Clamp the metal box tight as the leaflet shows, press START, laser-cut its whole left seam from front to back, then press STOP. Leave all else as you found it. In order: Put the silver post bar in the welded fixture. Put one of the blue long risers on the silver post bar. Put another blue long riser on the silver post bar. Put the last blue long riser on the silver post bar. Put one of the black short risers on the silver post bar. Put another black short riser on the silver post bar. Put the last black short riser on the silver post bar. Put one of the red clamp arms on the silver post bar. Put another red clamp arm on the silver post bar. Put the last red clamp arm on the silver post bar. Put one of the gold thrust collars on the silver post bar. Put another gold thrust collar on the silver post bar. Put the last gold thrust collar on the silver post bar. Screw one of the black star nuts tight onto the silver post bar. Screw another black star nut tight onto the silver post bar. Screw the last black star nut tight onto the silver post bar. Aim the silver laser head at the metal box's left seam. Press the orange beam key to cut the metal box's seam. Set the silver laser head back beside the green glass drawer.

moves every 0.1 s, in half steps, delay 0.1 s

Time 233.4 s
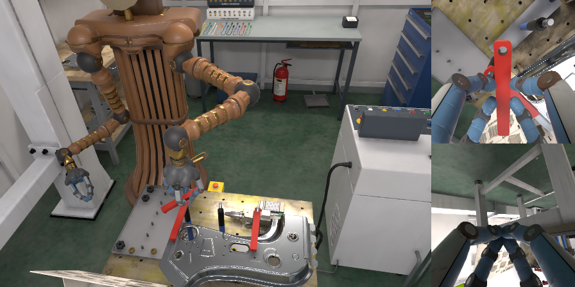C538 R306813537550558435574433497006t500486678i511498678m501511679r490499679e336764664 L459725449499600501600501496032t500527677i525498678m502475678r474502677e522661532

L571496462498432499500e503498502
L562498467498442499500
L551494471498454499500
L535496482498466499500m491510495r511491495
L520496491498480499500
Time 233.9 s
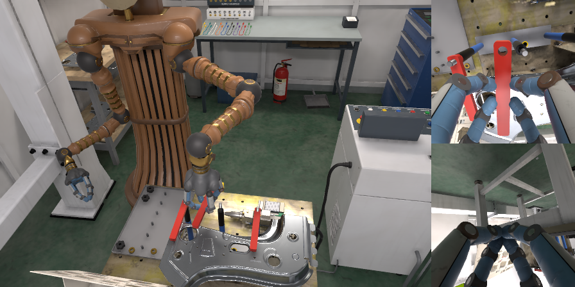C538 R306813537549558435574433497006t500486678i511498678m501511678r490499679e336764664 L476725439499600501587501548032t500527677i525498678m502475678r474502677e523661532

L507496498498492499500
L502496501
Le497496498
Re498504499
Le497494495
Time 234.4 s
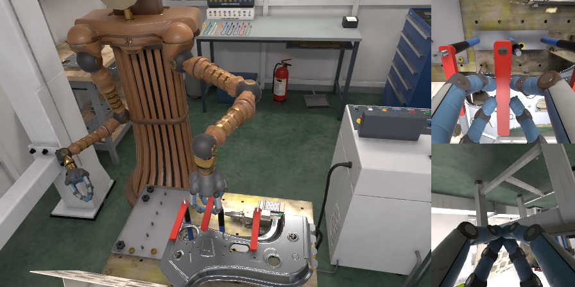C538 R306813537550557435574433497006t500486678i511498678m501511678r490499679e336763663 L478725438499600500584501554032t500527677i525498677m502475678r474501677e523661532

hold
hold
L498496503500498500500
hold
hold
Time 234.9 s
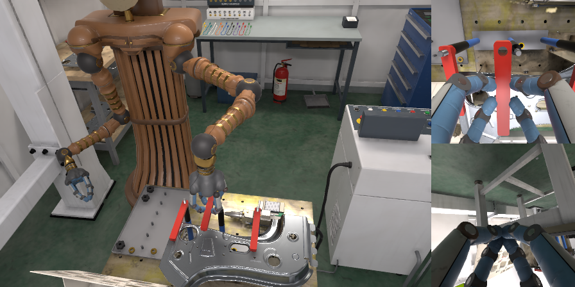C538 R306813537550558435574433497006t500486678i511498678m501511678r490499679e336765664 L478725438499600500584500554032t500527677i525498677m502475678r474501678e523660532

hold
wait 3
L516504490
L533512478497502500500
L530516478496502499500
L518516486
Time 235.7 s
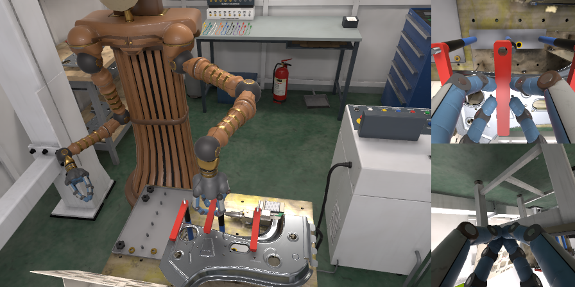C538 R306813537550558435574433497006t500486678i511498678m501511678r490499679e336765664 L483727434499600499584501554032t500527677i525498677m502475678r474501678e522662532

L505514497
L499512502
L498510503
L500508503
L500512503
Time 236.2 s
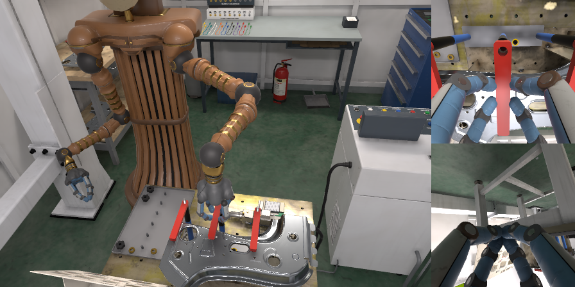C538 R306813537550558435574433497006t500486678i511498678m501511678r490499679e336765664 L484732433500600498584501554032t500527677i525498677m502475678r474501678e522664532

L498514503
L498508503
L498500503
hold
hold
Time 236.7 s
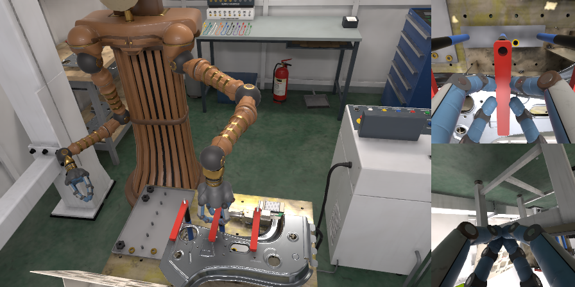C538 R306813537550558435574433497006t500486678i511498678m501511678r490499679e336765664 L485735433500600498584501554032t500527677i525498677m502475678r474501678e522666532

Rm499496498r504501498
hold
hold
L496494502
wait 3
L498516503e495504496
L498532503e496514499
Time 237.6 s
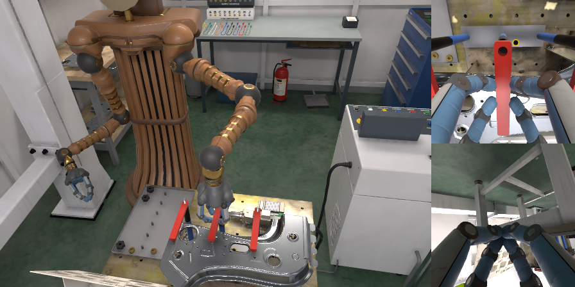C538 R306813537550558435574433497006t500486678i511498678m501511678r490499679e336765664 L484736433500600498584501554032t500527677i525498677m502475678r474501678e522666532

L499532502e496516499
L499522502
L498508503
hold
hold
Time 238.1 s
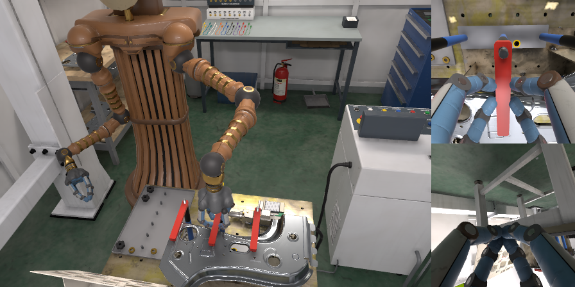C538 R306813537550558435574433497006t500486678i511498678m501511678r490499679e336764664 L484742433500600498584501554032t500527677i525498677m502475678r474501678e522668532

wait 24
Rm500496498
hold
hold
hold
hold
hold
hold
hold
hold
hold
Rt500502499
hold
hold
hold
hold
hold
hold
Rm499496498 L499500502t500494498i493504497m496507497r508496497
Lt500498499i498502499m498502499r502498499
Lt500501500i501500500m500499500r499500500
L498496503t500501500i501500500m499498500r498500500
L498474503t500502500i502501500m499498500r498499500
L495448503500496500500t500502500i503501500m499497500r497499500
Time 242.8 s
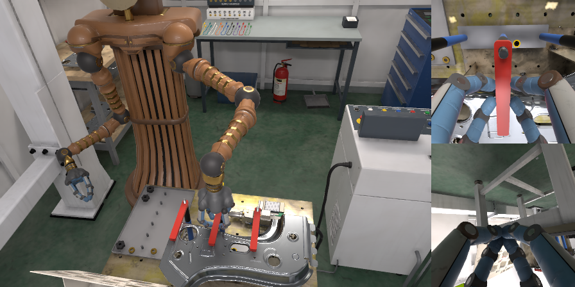C538 R306813537550558435574433497006t500486678i511498678m501511678r490499679e336764664 L484741433500600498584501554036t500529678i527497678m503473678r473502678e522668532

L477432510500484500500t500502499
L456436516500468500500t500502500i504501500m499496500r496499500e492470488
L435458520501450498500t500502501i504501501m499496501r497499501e484482485
L420482523502436501500t500502501m498496501r497499501e479494481
L414496529502430501500i502501501
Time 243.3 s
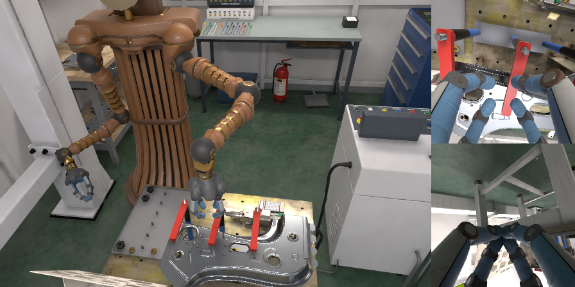C538 R306813537550557435574433497006t500486678i511498678m501511678r490499679e336764664 L473728436501600498564501576044t500532678i531499678m501469678r469501678e520662530

L414498529502428501500
L411498529502430501500e472506478
L411498529502430501500i501500500
L411496529499428502500
L411496529499428502500
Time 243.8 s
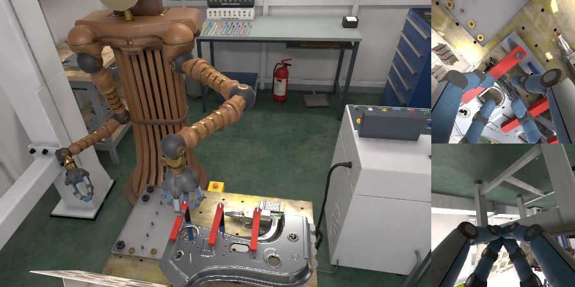C538 R306813537549558435574433497006t500486678i511498678m501511678r490499679e336765664 L449727444501600499502501600046t500533679i533500679m500467679r468500679e514664525

L412500530502430501500e461506475
L414504529502428501500r499500500e460508476
L416508525500426503500e460512476
L424518522500424503500
L434528519500426500500
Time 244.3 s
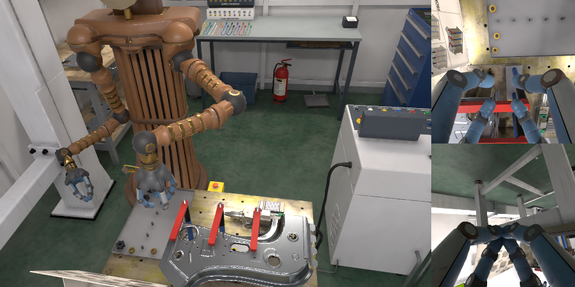C538 R306813537550557435574433497006t500486678i511498678m501511678r490499679e336765664 L426729451501600500437501577046t500533679i533500679m500467679r467500679e503667518

L439548516498432496500
L447572512496442492500e455532482
L465598503494456488500e456536485
L485614493494468485500e453548488
L499622489494476485500e457556494
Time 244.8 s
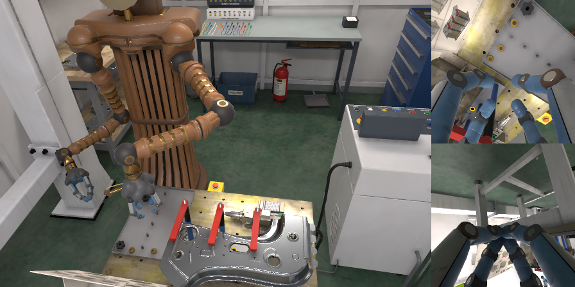C538 R306813537550557435574433497006t500486678i511498678m501511678r490499679e336764664 L413749453509600499406509533046t500533679i533500679m500467679r467500679e490678514

L510622485493478487500e460554496
L518614484494480488500e463552499
L524602483494482488500e464546500
L531582481496490489500e473534502
L540564478495496491500e485526503
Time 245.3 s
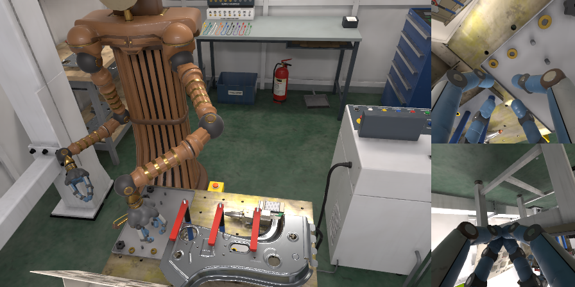C538 R306813537550558435574433497006t500486678i511498678m501511678r490499679e336764664 L417780448522598499403522513046t500533679i533500679m500467679r467500679e481690513

L547552476496500492500e491522505
L550544476498502493500e493516505
L542534480497500495500e495514503
L528524487498500496500e495512503
L515510494e496502499
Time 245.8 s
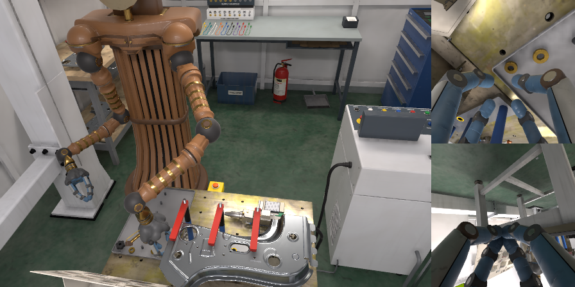C538 R306813537550557435574433497006t500486678i511498678m501511678r490499679e336764664 L429793442528596497405528511046t500533679i533500679m500467679r467500679e479694514

Rm500496498 Le498498499
hold
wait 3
Ri496500498
L502500501
hold
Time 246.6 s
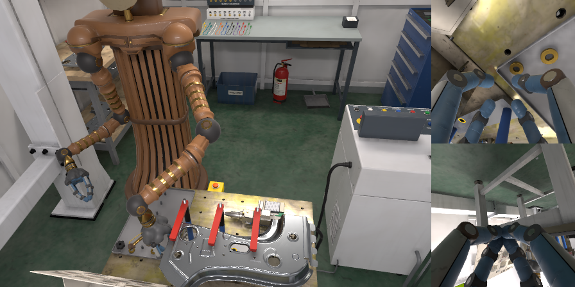C538 R306813537550557435574433497006t500486678i511498678m501511678r490499679e336764664 L430794441529596497405529512046t500533679i533500679m500467679r467500679e479694514

hold
hold
L500500503
L506514502
L510528500498500499500
L508532499
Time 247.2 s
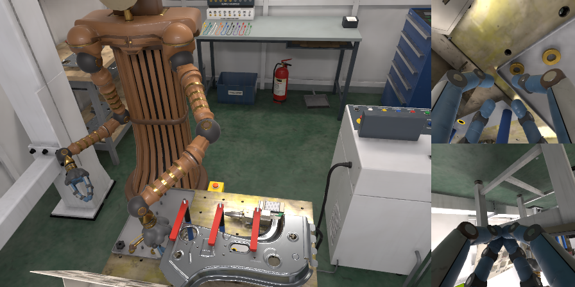C538 R306813537550557435574433497006t500486678i511498678m501511678r490499679e336764664 L431798441529596497405529512046t500533679i533500679m500467679r467500679e479696515

L503526500
L500520503
Rm499496498 L500514503
L500508503
L499502504
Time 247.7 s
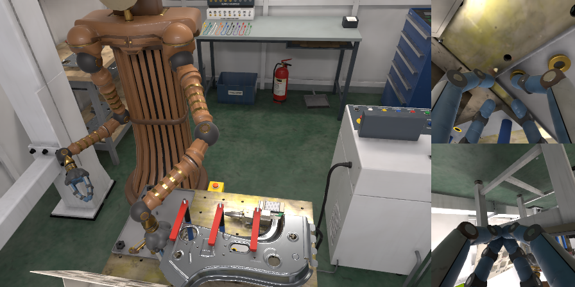C538 R306813537550557435574433497006t500486678i511498678m501511678r490499679e336764664 L432803441529596496405529512045t500531678i533500679m500467679r467500679e477699516

L498502512t500502501
L496502518t500503501
L494502526t500504502e509500505
L494502533e513498506
L495500535t500505502
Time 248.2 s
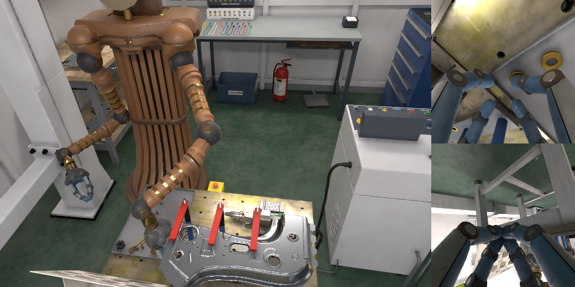C538 R306813537550557435574433497006t500486678i511498678m501511678r490499679e336764664 L431803445529596496405529511044t500531678i533500679m500467679r467500679e480699517

L495502535t500505502
L495502535t500505502
L496502538
L494502536t500505502
L494502536t500505502e511502506
